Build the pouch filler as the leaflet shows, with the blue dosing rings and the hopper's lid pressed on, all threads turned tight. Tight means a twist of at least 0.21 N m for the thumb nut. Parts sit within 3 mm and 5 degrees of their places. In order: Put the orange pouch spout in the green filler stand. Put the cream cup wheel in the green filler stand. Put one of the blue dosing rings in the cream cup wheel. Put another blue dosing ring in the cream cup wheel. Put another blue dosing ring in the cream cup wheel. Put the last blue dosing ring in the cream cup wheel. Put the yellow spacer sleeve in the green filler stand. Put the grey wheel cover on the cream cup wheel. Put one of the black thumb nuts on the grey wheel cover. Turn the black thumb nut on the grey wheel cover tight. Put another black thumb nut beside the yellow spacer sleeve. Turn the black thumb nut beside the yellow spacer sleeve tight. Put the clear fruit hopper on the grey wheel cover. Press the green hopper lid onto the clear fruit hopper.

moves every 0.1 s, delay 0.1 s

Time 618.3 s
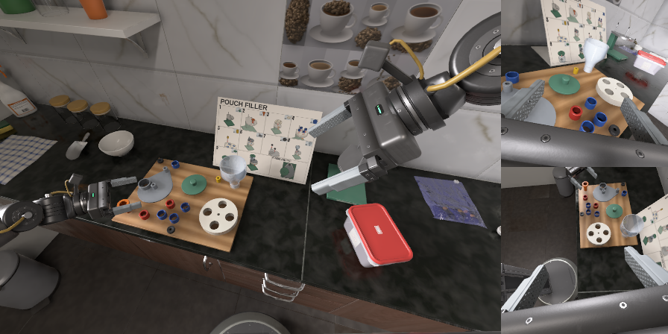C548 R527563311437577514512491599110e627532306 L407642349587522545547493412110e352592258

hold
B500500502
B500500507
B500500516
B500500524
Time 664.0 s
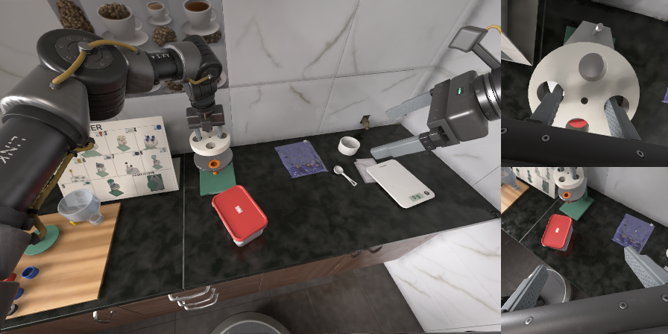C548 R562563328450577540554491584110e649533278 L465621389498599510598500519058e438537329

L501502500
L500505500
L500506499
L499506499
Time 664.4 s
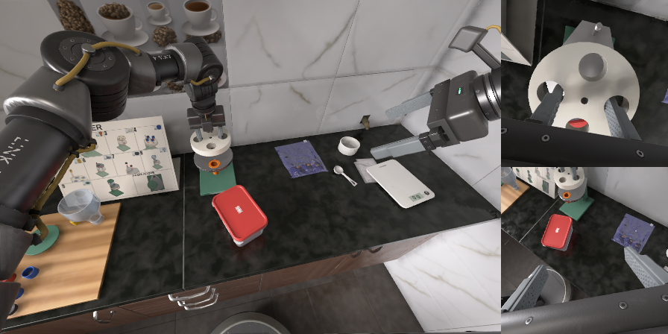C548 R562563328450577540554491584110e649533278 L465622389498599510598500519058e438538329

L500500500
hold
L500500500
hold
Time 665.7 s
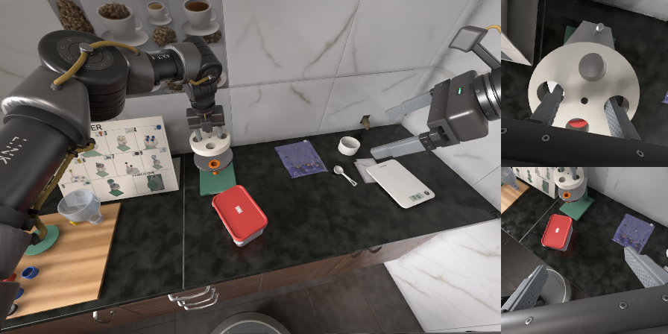C548 R562563328450577540554491584110e649533278 L465621389498599510598500519058e438537329

L501505499
L500505499
L500506499
L500506500
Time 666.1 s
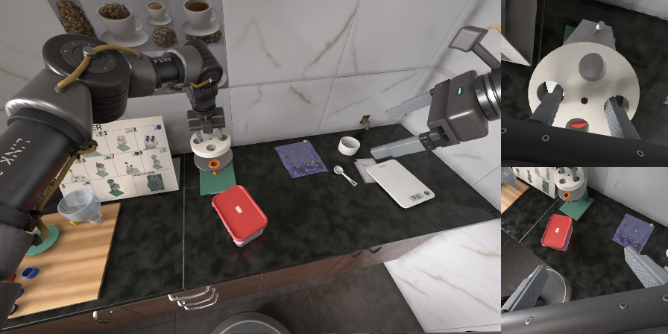C548 R562563328450577540554491584110e649533278 L465624389498599510598500519058e438539329

L500505500
L500505500
L500505500
L500500500
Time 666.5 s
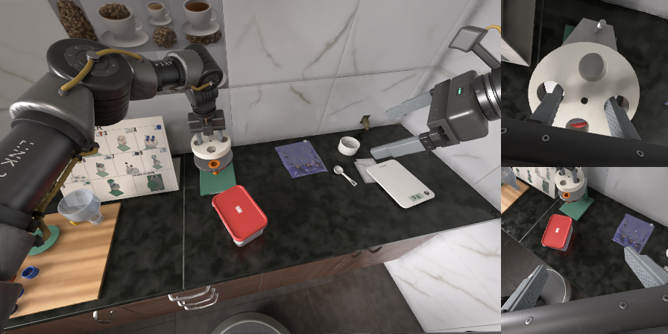C548 R562563328450577540554491584110e649533278 L465625389498599510598500519058e438540329

hold
hold
hold
hold
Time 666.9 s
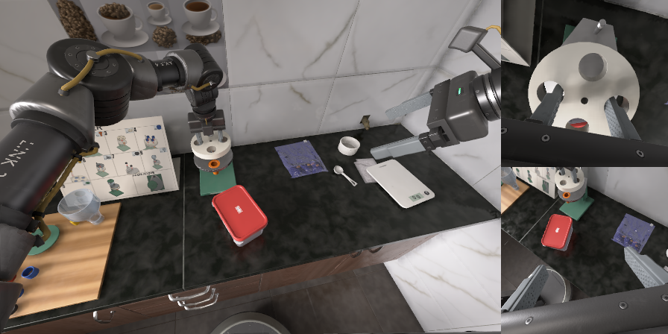C548 R562563328450577540554491584110e649533278 L465625389498599510598500519058e438540329

hold
hold
L501501501
L501501502
L500501502
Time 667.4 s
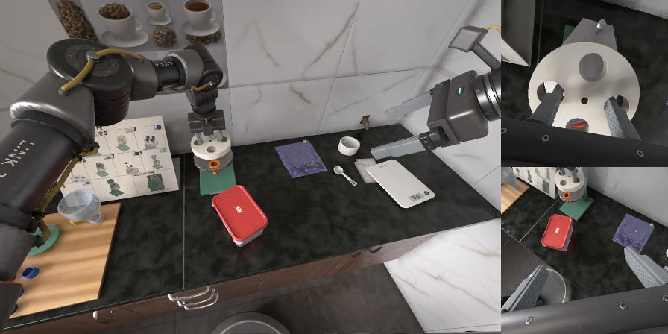C548 R562563328450577540554491584110e649533278 L465625389498599510598500519058e438540329

L498501502
L497501500
L498501498
L500501497
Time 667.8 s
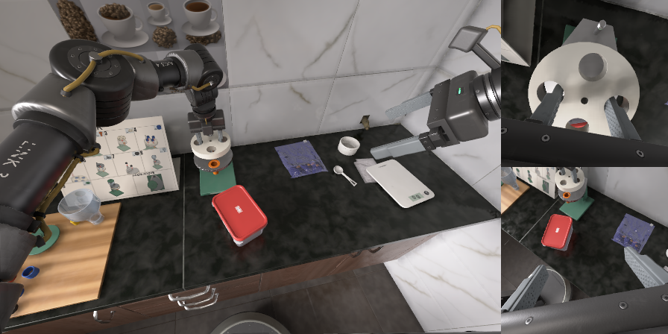C548 R562563328450577540554491584110e649533278 L465625389498599510598500519058e437540329

L502500497
L504499499
L504498500
L503498502
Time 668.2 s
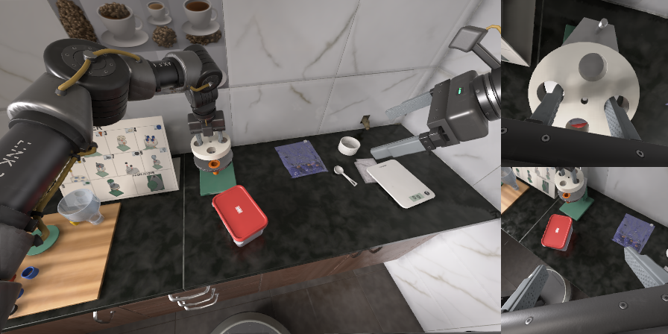C548 R563563328450577540554491584110e649533278 L465626388498599510598500519058e438540329

L502498503
L501499501
L500499500501500500500
hold
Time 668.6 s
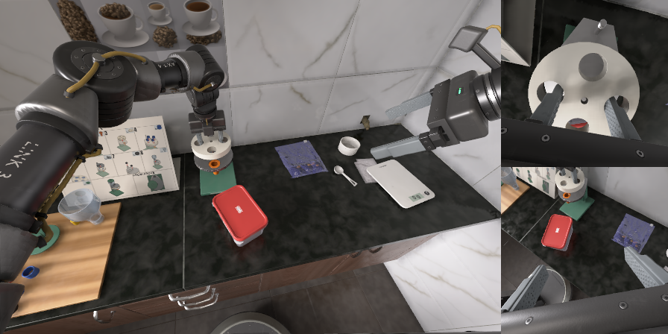C548 R562563328450577540554491584110e649533278 L465626389497599510598501519058e439541330

hold
hold
L501504500
L501509499
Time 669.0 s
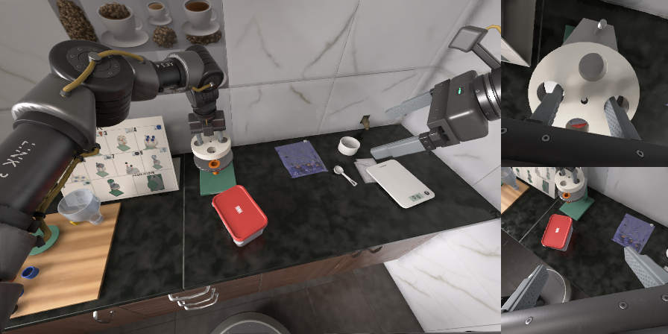C548 R562563328450577540554491584110e649533278 L465626389497599510598501519058e439541329

L501516499
L501519500
L501521499
L501520499
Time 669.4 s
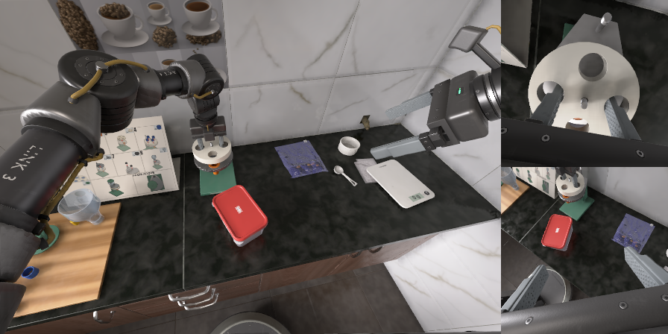C548 R563563328450577540554491584110e649533278 L465632389497599510598501519058e439544330

L501515499
L501510499
L501504499
hold
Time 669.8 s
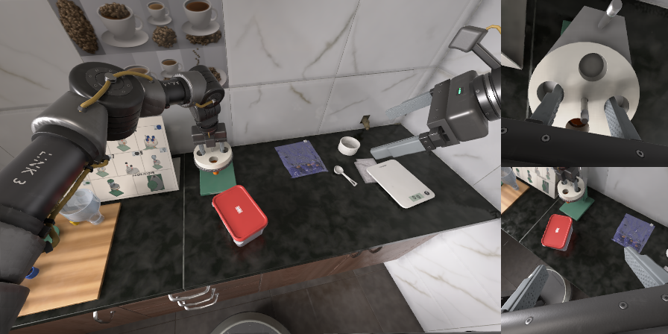C548 R563563328450577540554491584110e649533278 L465638389497599511598501519058e439549330

hold
hold
L501501499500500500514
hold
hold
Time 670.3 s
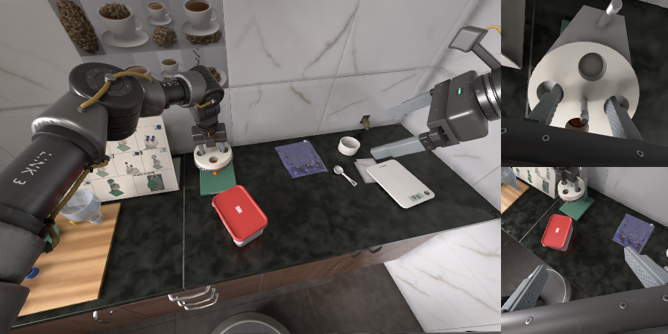C548 R562563328450577540554491584110e649533278 L465638389498599510598500519069e439549330

hold
L499499500
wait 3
L500498500
L500487500
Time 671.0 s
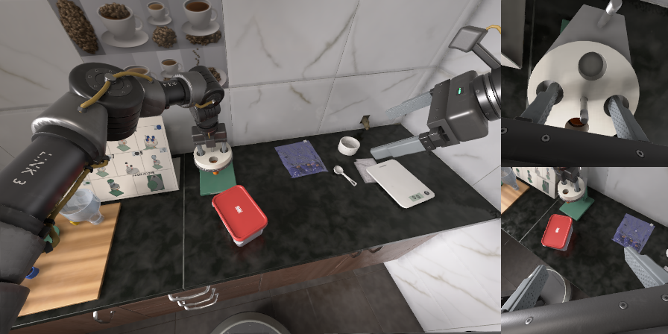C548 R562563328450577540554491584110e649533278 L465638389497599511598500519072e439549330

L499474500
L495459499501499500500
L489452496501498501474
L476454492503496501500
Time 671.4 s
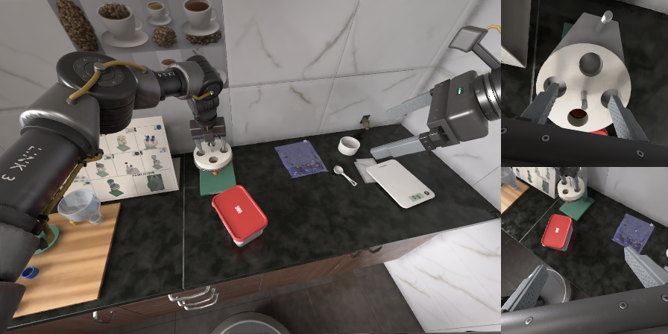C548 R562563328450577540554491584110e649533278 L465630388497599511598500519072e437543330

L463463489505493501500
L451478486507491502500
L445491484507490502500
L443502483508489502500e443494485
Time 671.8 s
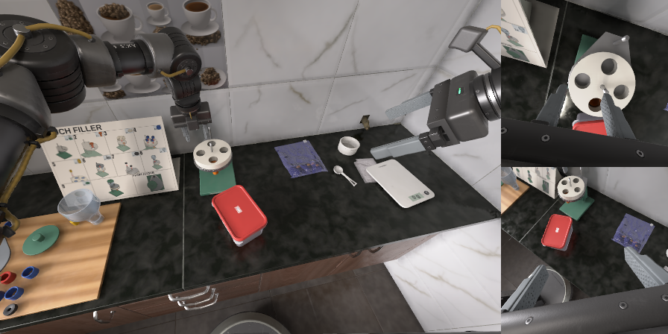C548 R562563328450577540553491584110e649533278 L450615384494598518596501529046e414531325

L444508484508489503500
L445512484508489503500
L445515483507489504500
L445517483507488504500
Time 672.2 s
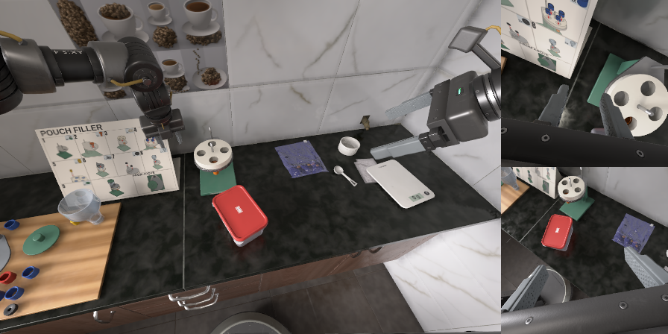C548 R562563328450577540553491584110e649534278 L431617379488596526591500540046e399531321

L446519484507488504500
L447523484506489504500
L450526485506490504500e471515484
L461527488505492503500
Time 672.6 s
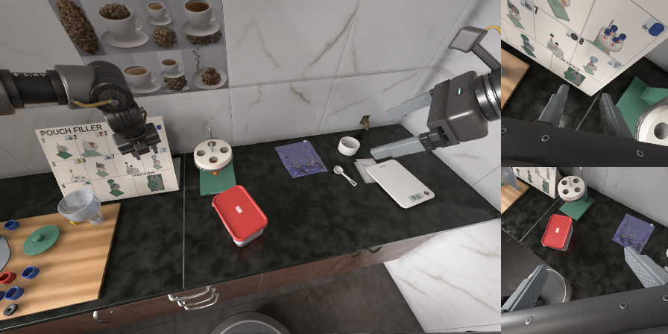C548 R563563328450577540553491584110e649534278 L408626372478592533583501555046e382537312

L473524491503494503500
L486516495
L495507498501499501500
hold
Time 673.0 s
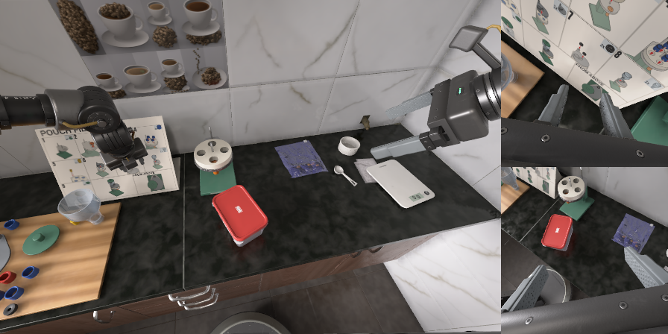C548 R563563328450577540554491584110e649533278 L399633369473590534579501561046e379541310

L501499500
L500499500
B500500505
B500500518
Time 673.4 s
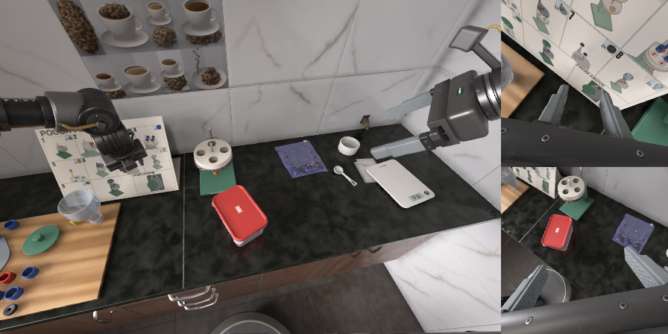C548 R562563328450577540554491584110e649533278 L399633369472589535579500561046e378541310

L499500500 B500500536
L498501499500499500500 B500500553
R496499501 L496501499 B500500563
B500500566
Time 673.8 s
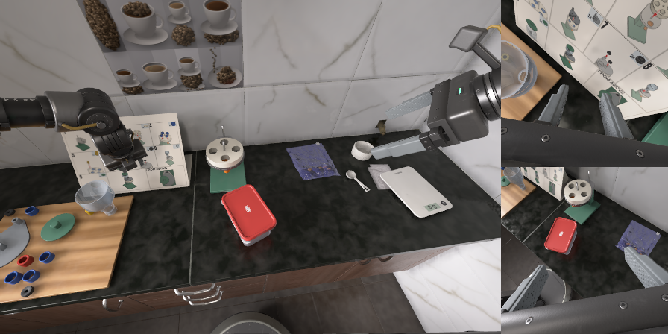C548 R562563328450577540554491584110e648533278 L398633369472589535579501561046e377541310

R498500500 B500500562
B500500550
B500500535
R503500499 L503499500 B500500516
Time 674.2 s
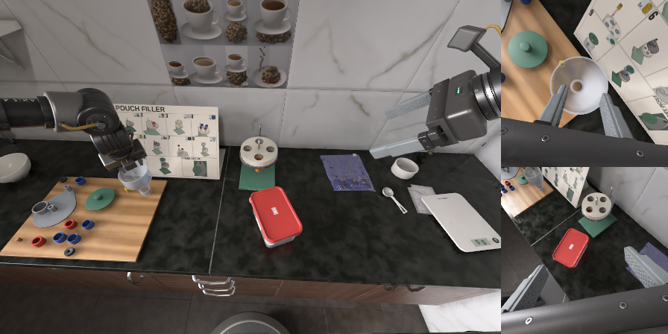C548 R562563328450577540553491584110e649533280 L398634369472590535579500562046e378541309

R503500499 L503499501
hold
hold
hold
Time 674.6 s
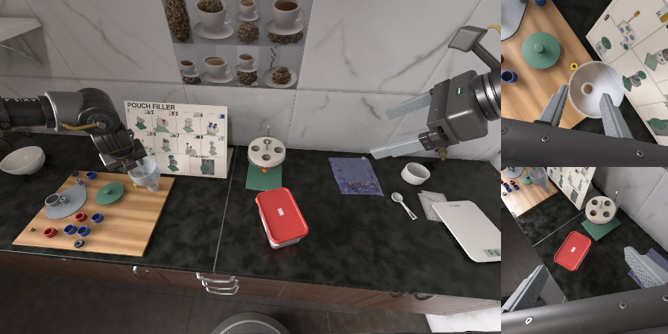C548 R562563328450577540554491584110e649533278 L399634369472589535579500562046e378541310

hold
L495496497501499500500
L490491493502498501500
L479490485503495503500
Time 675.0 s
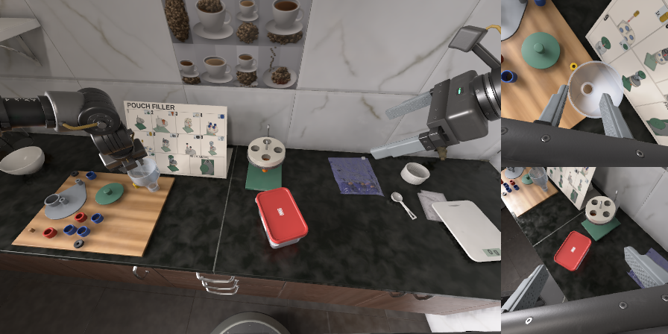C548 R562563328450577540554491584110e649533278 L398633369472589535578500562046e378541310

L468494476505491505500
L458502468506489506500
L454509464507488507500
L455518462506487507500
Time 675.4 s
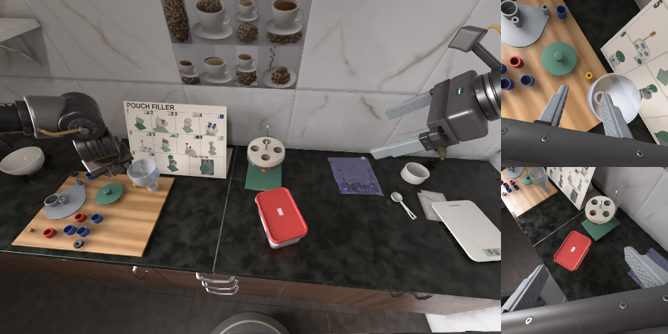C548 R562563328450577540554491584110e649533278 L387631361464585537572500569046e371540304

L458524462506487507500e486516488
L462529462506488507500
L464531462505489508500
L466534461505489507500
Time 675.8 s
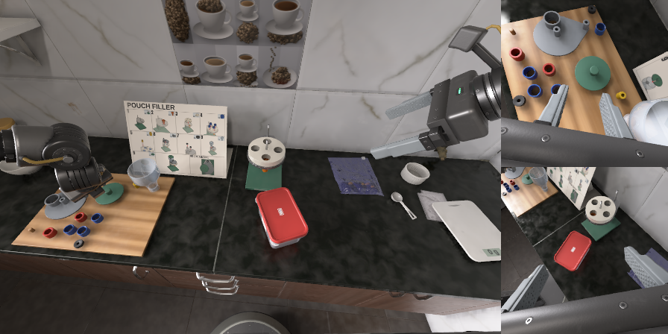C548 R562563328450577540554491584110e649533278 L371639346450579537560500580046e364546298

L468535462504489507500
L472536465504490506500
L478534471503492506500
L487528481502494504500
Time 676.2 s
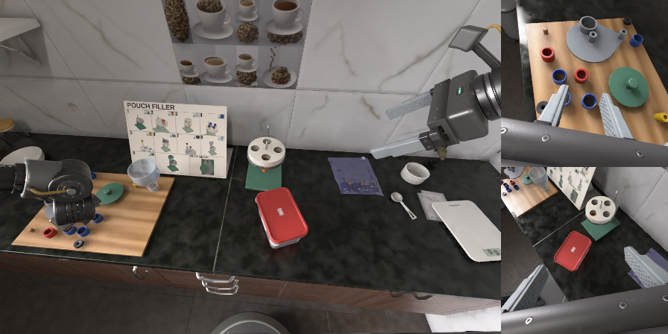C548 R562563328450577540554491584110e649533278 L359652332439571533548500588046e363557296

L494521490
L498511497
hold
L500500500
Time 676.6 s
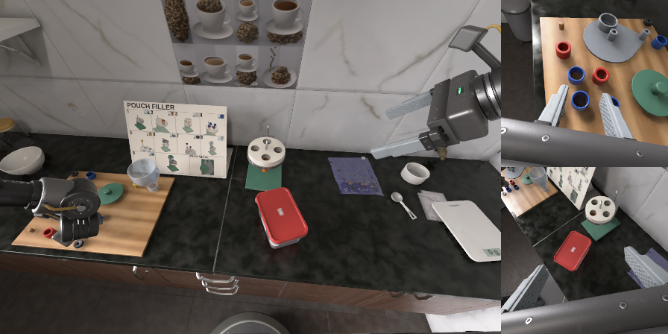C548 R562563328450577540554491584110e649533278 L355661327434569531543500590046e364564296

hold
hold
L498504501e498504496
L495509502e495507493
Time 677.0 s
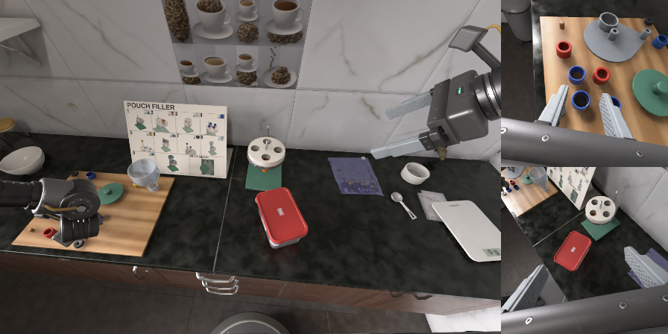C548 R562563328450577540554491584110e649533278 L355661327434569531543500590046e363565296

L494515502e495514490
L495518502500500500500e496516491
L497516501e497515492
L499511500e498512493
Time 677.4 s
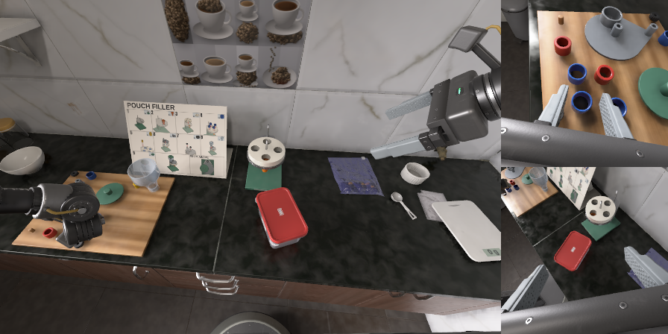C548 R562563328450577540554491584110e649533278 L353667328434569531543500590046e362569294

L501506500
hold
hold
L500500499500500500460
L500500500500500500460
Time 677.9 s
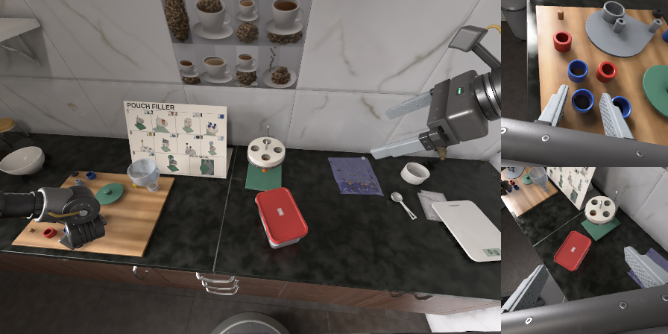C548 R562563328450577540554491584110e649533278 L353669328434569531543500590046e362572292

L500500500500500500460
L500500500500500500468
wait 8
L500497500
L500492500
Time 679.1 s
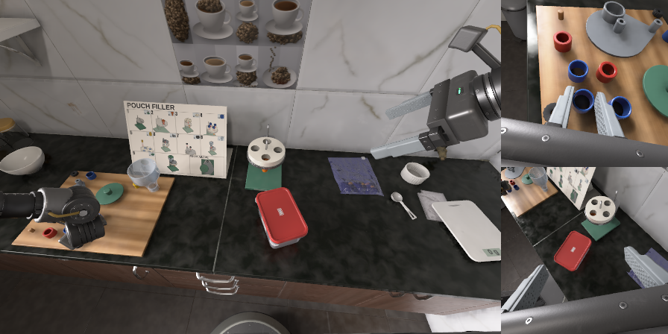C548 R562563328450577540554491584110e649533278 L353669328434569531543500590031e362572292

L503482504500501500500
L507473508500503500500
L514464517500505500500
L519459523499507499500
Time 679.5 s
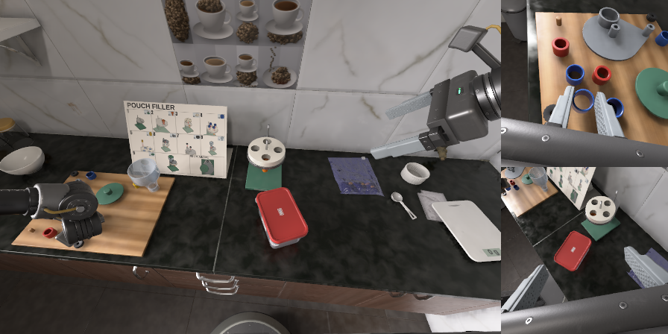C548 R562563328450577540554491584110e649533278 L355663329435569532544500590031e361569292

L525455530499509499500e508469515
L529454532499511499500e511462519
L532455534500512500500e518458523
L533456533499512500500e518459519
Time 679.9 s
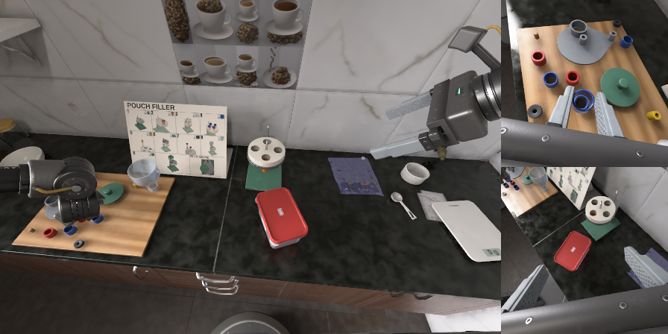C548 R562563328450577540554491584110e649533278 L363647339440570539554500584031e363558296

L534456533499512499500e519457518
L535458532499511499500e518462514
L539462534499512499500e518469513
L543468536499514499500e518477512
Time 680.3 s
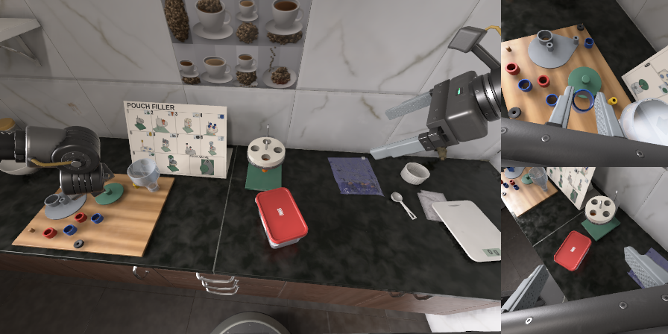C548 R562563328450577540554491584110e649533278 L378629353448571548568500573031e371540304

L547477537499515499500e520484514
L551483537499516498500e523489516
L554488536499516498500
L556490535499516498500
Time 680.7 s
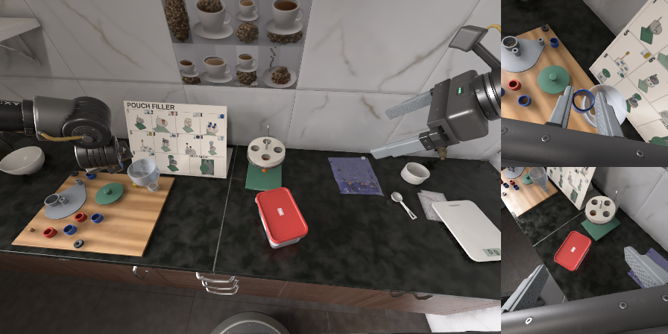C548 R562563328450577540554491584110e649533278 L393621365458572555579501561031e377535308

L557491532498516499500
L558492529498516499500
L559492527498516499500
L560492525499516499500
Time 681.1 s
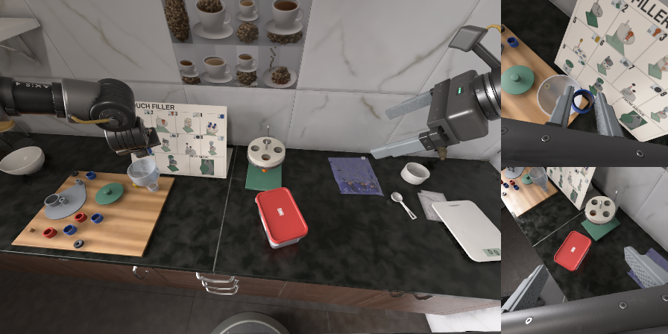C548 R562563328450577540554491584110e649533278 L415617378471574560590501543031e388534315

L561492522499516499500
L562493519499516499500
L563493517498515499500
L563493515498515499500
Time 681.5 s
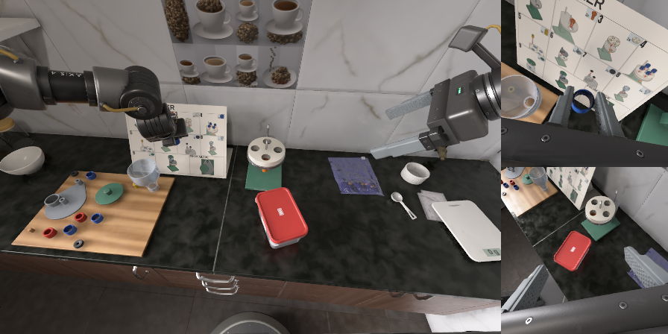C548 R562563328450577540554491584110e649533278 L438614387484576563597501523031e399533321

L564493512498515499500
L564494509498515499500e537497510
L564494507498515500500
L565494505499515500500
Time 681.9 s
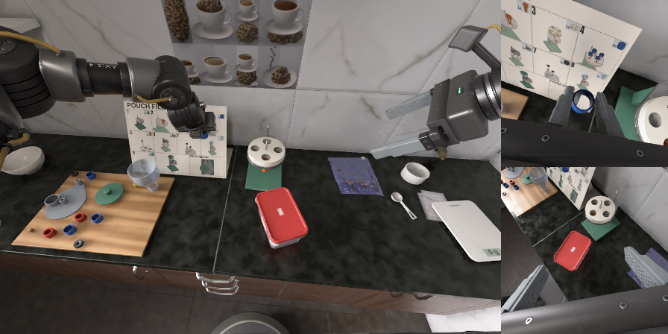C548 R562563328450577540554491584110e649533278 L462612392497578563600500504031e412533325

L565495502499515500500
L565495500499515500500
L565496497498514500500
L564497495498514500500e544500501
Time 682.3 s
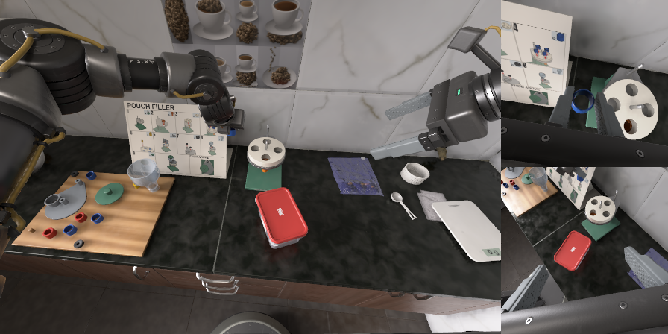C548 R562563328450577540554491584110e649533278 L487610393509579561599501484031e428533328

L564502493498514500500e544503499
L562509492499514500500e544509499
L555521491499512500500e540518499
L546530493499509500500
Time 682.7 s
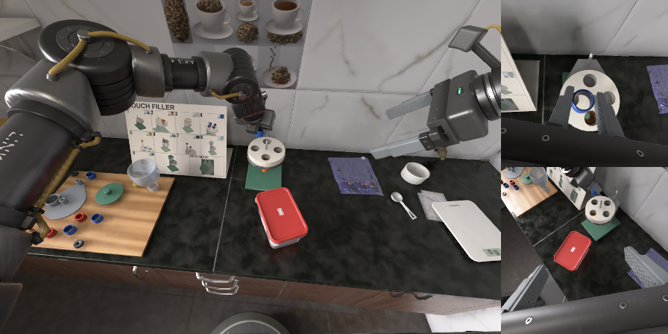C548 R562563328450577540554491584110e649533278 L511611391520581556594500466031e445535328

L529535495499506500500
L515533497500503500500
L504525499
L501515499
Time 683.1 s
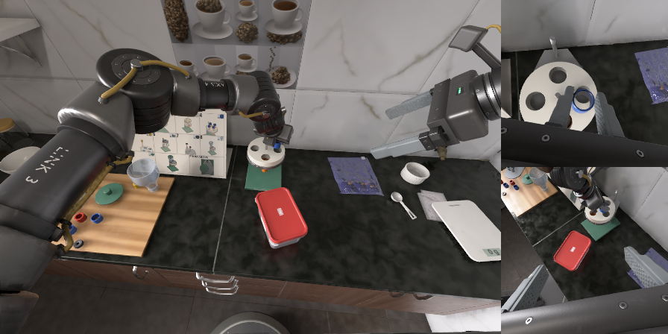C548 R562563328450577540554491584110e649533278 L524623389524582553591500458031e455544327

L499506500
L499503499
hold
hold
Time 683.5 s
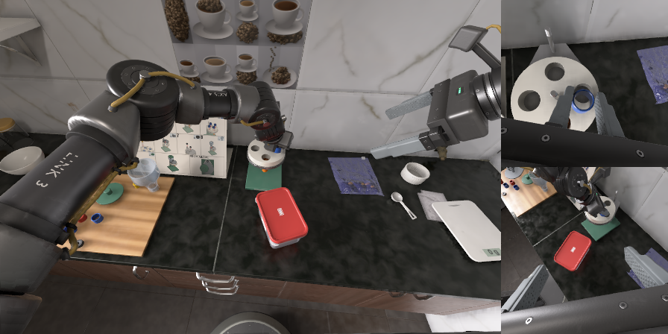C548 R562563328450577540554491584110e649533278 L525627389524581553591500458031e456547328

hold
L500499500
hold
L501500502
L502501504
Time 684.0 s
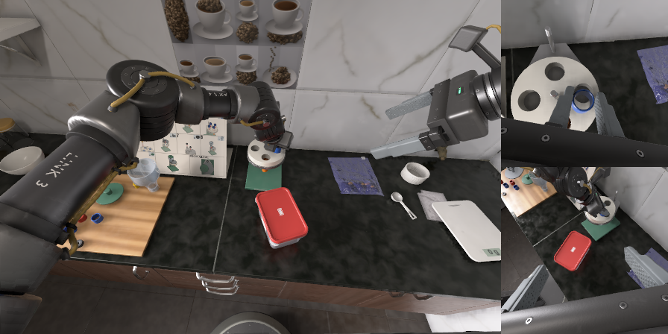C548 R562563328450577540554491584110e649533278 L525627389524581553591500458031e456547328

L503502505500501500500
L503501505
L503501505
L503501505
